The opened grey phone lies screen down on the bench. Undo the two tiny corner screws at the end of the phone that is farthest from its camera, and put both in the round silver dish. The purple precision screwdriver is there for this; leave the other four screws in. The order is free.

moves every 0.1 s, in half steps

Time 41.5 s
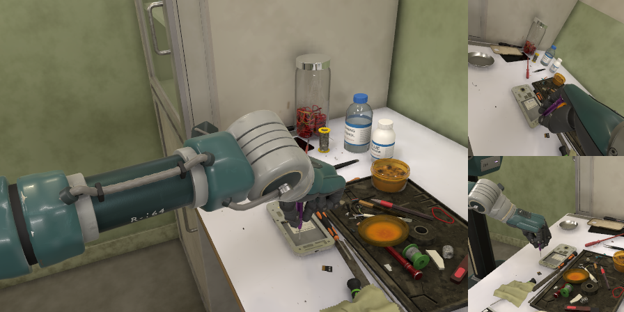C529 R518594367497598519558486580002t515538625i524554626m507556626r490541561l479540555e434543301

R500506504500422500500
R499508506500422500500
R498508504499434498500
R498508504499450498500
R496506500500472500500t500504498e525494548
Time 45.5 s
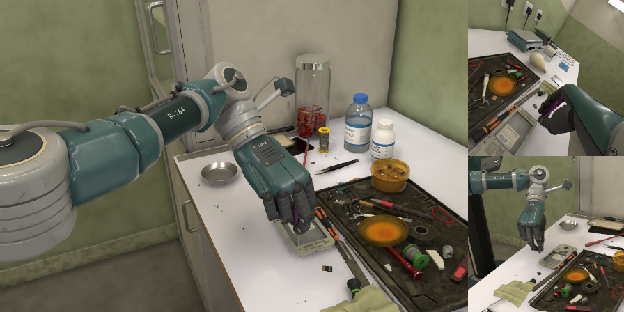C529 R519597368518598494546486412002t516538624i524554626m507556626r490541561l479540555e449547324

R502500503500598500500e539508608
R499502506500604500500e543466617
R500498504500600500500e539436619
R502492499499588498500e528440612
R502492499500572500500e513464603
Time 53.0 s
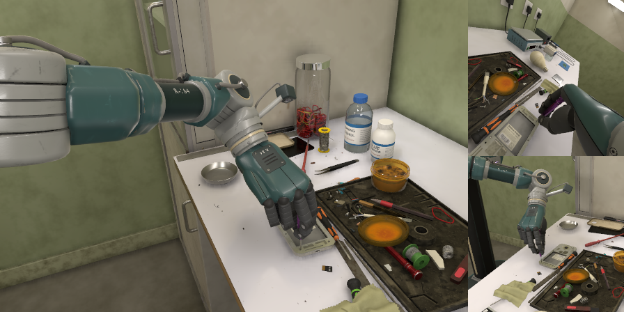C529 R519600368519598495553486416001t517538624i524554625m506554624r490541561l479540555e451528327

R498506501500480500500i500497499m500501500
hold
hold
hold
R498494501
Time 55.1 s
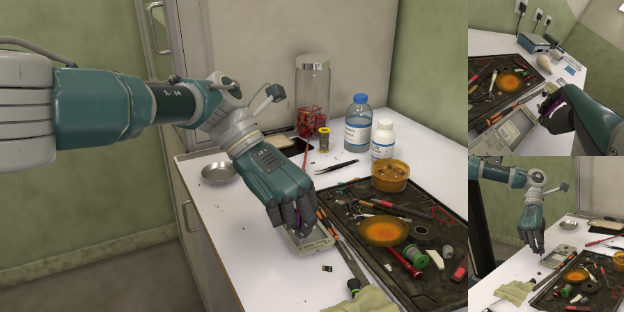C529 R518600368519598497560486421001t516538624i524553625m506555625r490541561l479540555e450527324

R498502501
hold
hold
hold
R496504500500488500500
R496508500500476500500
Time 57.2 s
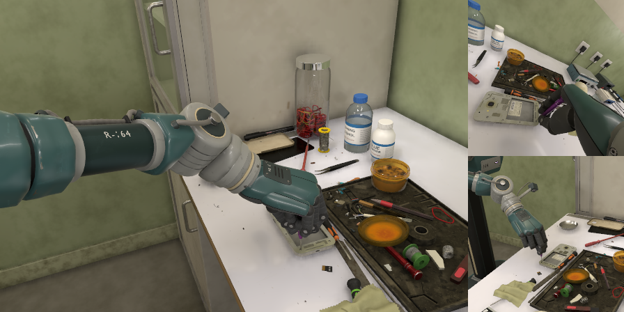C529 R518600368514598512599486497000t516538624i524554625m506554625r490541561l479540555e435527303

R495508496499448503500
R496508498501444502500e486504485
R498508497500446500500
R498508497500452500500
R499506498498454501500e503518501
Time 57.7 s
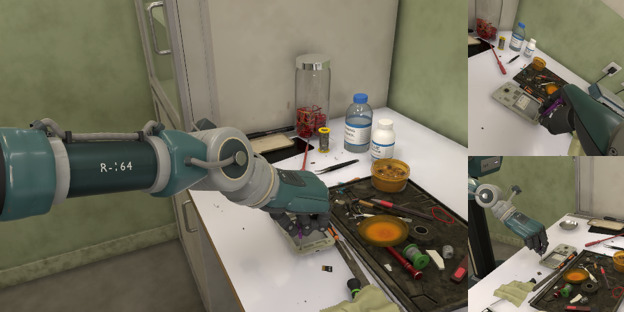C529 R518600367507598518591486539000t516539624i524554625m506554625r490541561l479540555e433527300

R499508498498456501500
R497508499500462500500
R497506499500468500500
R496506500500480500500
hold
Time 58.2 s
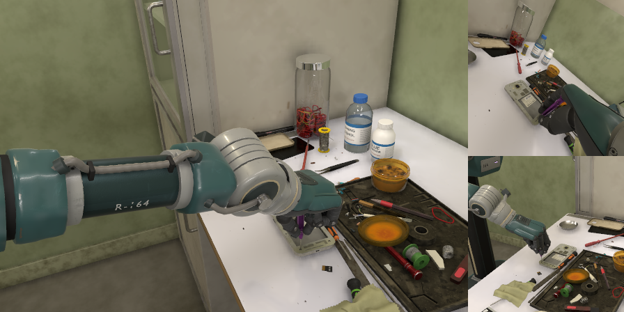C529 R519600367502598519576486564000t517539624i524554625m506553625r490541561l479540555e434532300

hold
hold
R496506500498488501500
R494506499498476501500
R497506499498460501500
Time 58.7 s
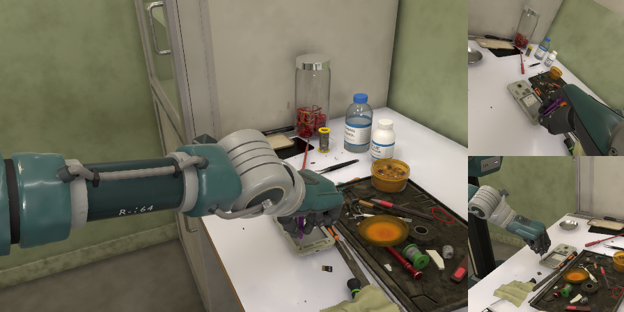C529 R519600367501598519570486570000t516539624i524554625m506554625r490541561l479540555e434534301

R497506499498448501500
R498504501501442502500
R498504501501440502500
R497504502500440500500
R497504502498442501500
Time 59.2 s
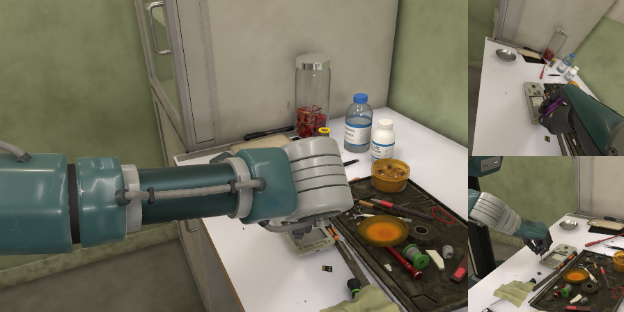C529 R519600366492598518531486594000t516539624i525555626m506553624r490541561l479540555e442540311

R497504502498452501500
R495504503500462500500
R494504501500478500500
hold
hold
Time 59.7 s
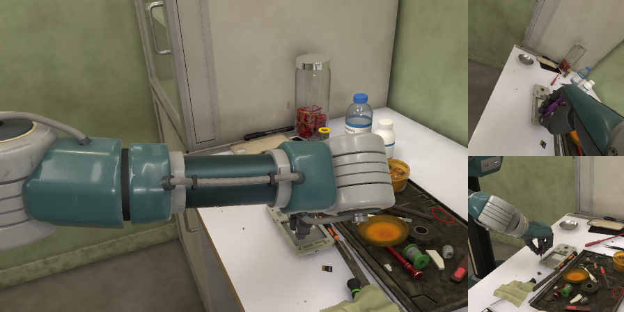C529 R519600367488598515505485599000t516539624i524554625m506553624r490541561l479540555e449542322

R496496500
R496490500498504501500
R497490499498522501500
R494492499500546500500e464482435
R493496497500570500500
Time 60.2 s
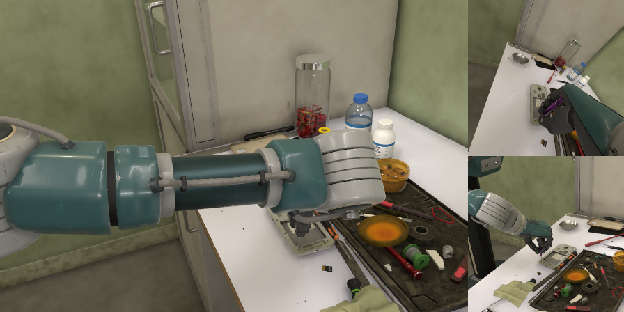C529 R519599366489598516520487597000t516539624i524554625m506554625r490541561l479540555e445540315

R492498498500588500500
R492496503500584500500
R493496504501568497500
R496496505501554497500
R495498503502548499500
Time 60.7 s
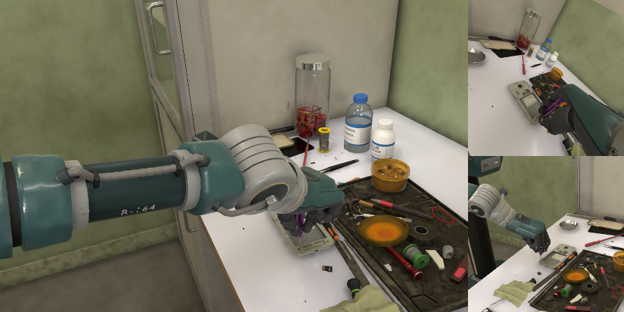C529 R519599366501598518573487567000t516539624i524554625m506554625r490541561l479540555e433534300

R495498503500548500500e493460497
R495498503500546500500
R495496503500546500500e496482498
R495500503500546500500
R497500502500548500500
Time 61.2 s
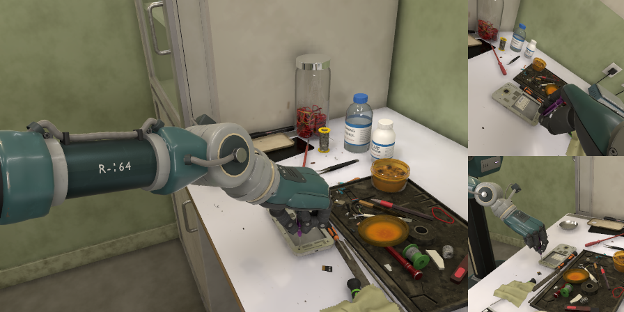C529 R518599367508598517593487533000t516539624i524554625m506554625r490541561l479540555e432528299

R498498504500550500500
R496498505500564500500
R496496505502582499500
R497496507501598497500e550498556
R497496507500608500500
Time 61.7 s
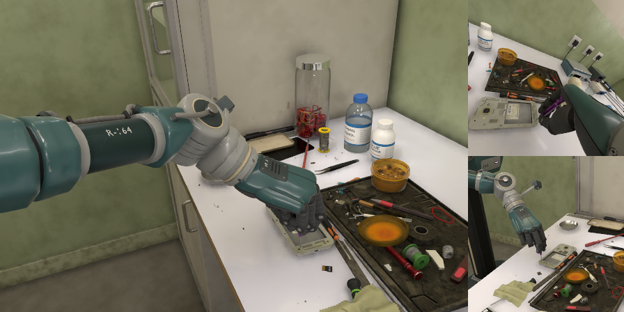C529 R518599367516598510596487473000t516539624i524554625m506554625r490541561l479540555e438530305

R498496508498614501500
R500496507498616501500t501503499
R500498507498616501500e563514623
R499498506500616500500
R499498506501614502500e542520623
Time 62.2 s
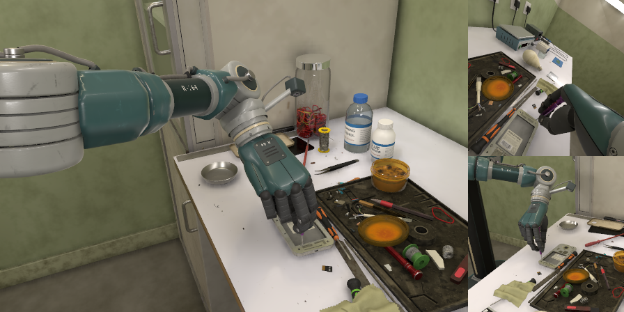C529 R519598368518598491531486406000t516539624i524554625m506554625r490541561l479540555e454532333

R500500504501608502500
R502494503501598502500
R499496503501580502500
R498498501500558500500e505514584
R497498499498530501500
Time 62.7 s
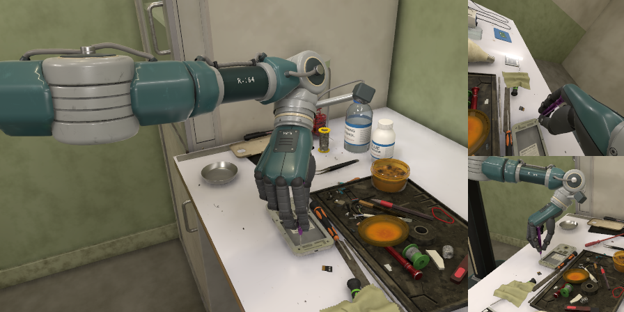C529 R519598368505598482456486411000t516539624i524554625m506554625r490541561l479540555e458538358

R497494499499510498500
hold
hold
R497506502504500502500
R496510500506500506500
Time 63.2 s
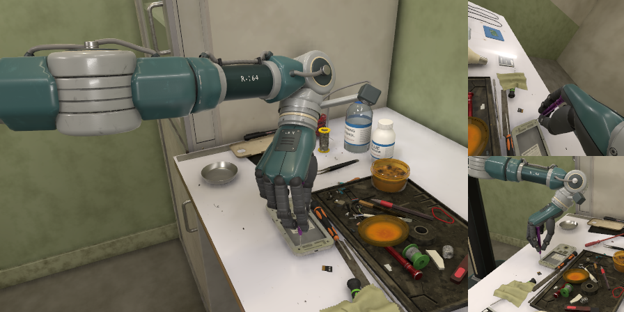C529 R519598368504598482452487413000t516539624i524554625m506554625r490541561l479540555e458537360

R496510500
R496504500
R496504500
R497506499
R497508499
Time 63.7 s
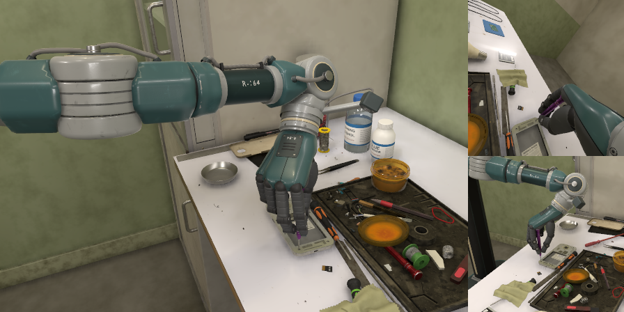C529 R519600368502599484452487413000t516539624i524554625m506553625r490541561l479540555e458539361

R497510499t499503500
R497510499
R497510499
hold
hold
R497504499
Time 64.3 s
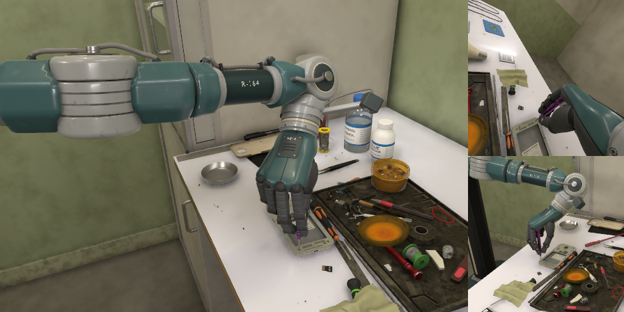C529 R519600368503599484452487413000t515539625i524554625m506553625r490541561l479540555e458539361

R496500500
R496496500
R497494499
R497494499
R497494502
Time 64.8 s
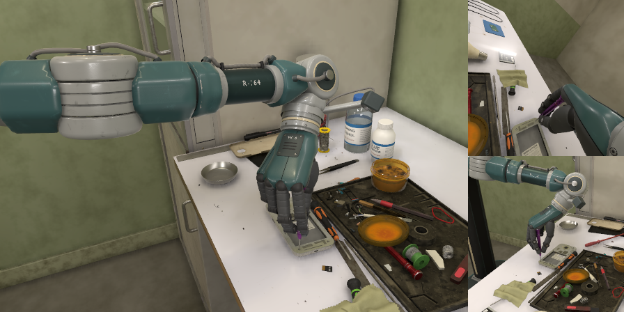C529 R519599368502599484452487413000t515539625i524554625m506554625r490541561l479540555e458539361

R497496502t500504499
R497500502
R496502500
R496504500
hold
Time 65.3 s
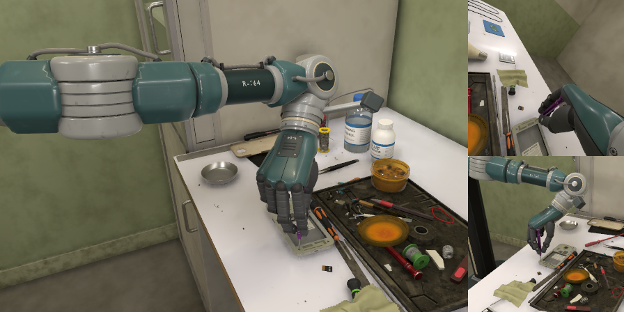C529 R519600368503599484452487413000t515539625i524554625m506554625r490541561l479540555e458539361

hold
hold
R496498500
R496494500
R497494502
hold
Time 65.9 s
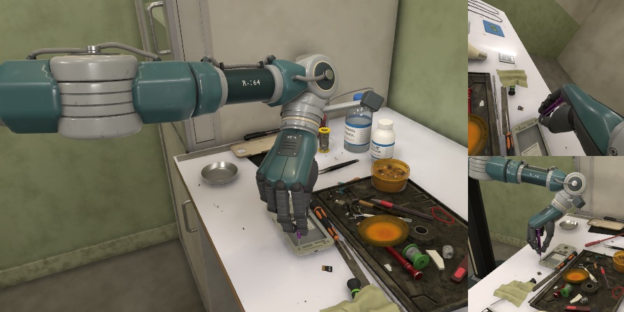C529 R519599368502599484452487413000t515539625i524554625m506554625r490541561l479540555e458539361

R497498502
R496500500
R496502500
R497504502
hold
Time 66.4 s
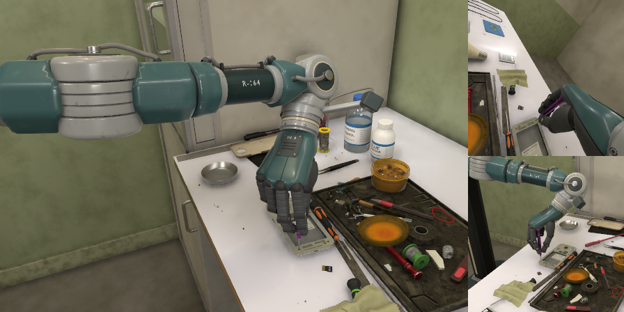C529 R519600368502599484452487413000t515539625i524554625m506554625r490541561l479540555e458539361

hold
hold
hold
hold
R496504498
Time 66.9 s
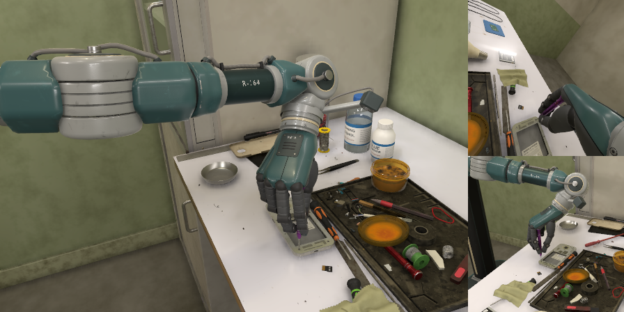C529 R519600368502599484452487413000t515539625i524554625m506554625r490541561l479540555e458539361

R496506498t501507498i498495499m500497499r500500499
R496508498t501508497r500501498l500501498
R497510499500498500500i498494498r500501497
R496510500501488502500i499494498l500501498
R494510499501476502500m500497499r500501498l500501498e501492471
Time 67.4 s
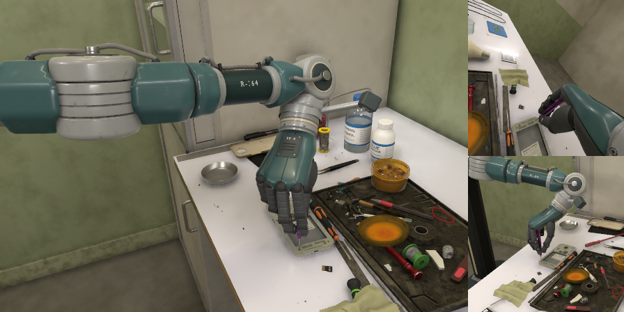C529 R519600368503599485457487411000t516540624i524554626m506553625r490542558l478541553e458539360

R496508498500460500500e501484452
R496508498500448500500e495478439
R494510499500440500500
R493510500500440500500
R493508500500450500500
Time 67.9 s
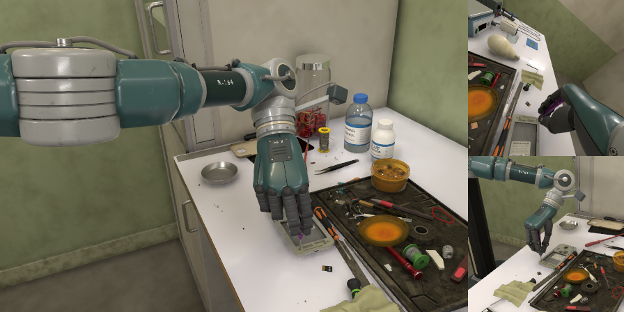C529 R519600368510599488500487401000t517540624i525554626m506552624r490543557l478542552e457533346

R494508499500464500500t498508498r500500499
R496508500498480501500t499508497
hold
R497508499501498502500
hold
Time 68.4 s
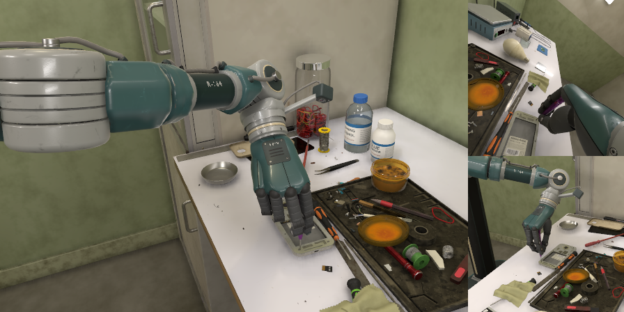C529 R519600368511599489512488402000t517540624i525554626m506551624r490542557l478542552e456532341

hold
R497504499t499507498i498495498
R497500499t499506499i498496499m499500500r500500501l501499501
R497496499t499505499r500500502
R496492500t499504499m500501500r500499502l501499502
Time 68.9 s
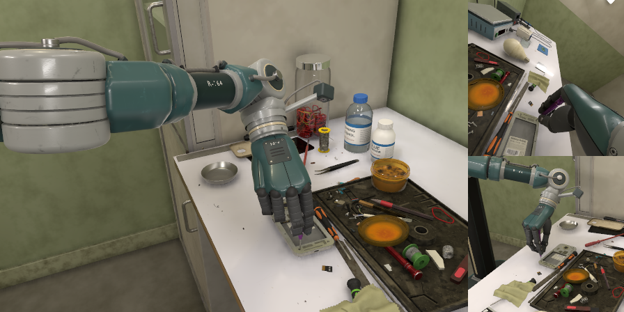C529 R519600368511599489513488402000t517540625i524554626m505552624r490542558l479541553e456532340

R496488500i499496498r500499502
R496486500l500500502
Rr500500502
Rt499503499
Ri499496499l500499501
hold
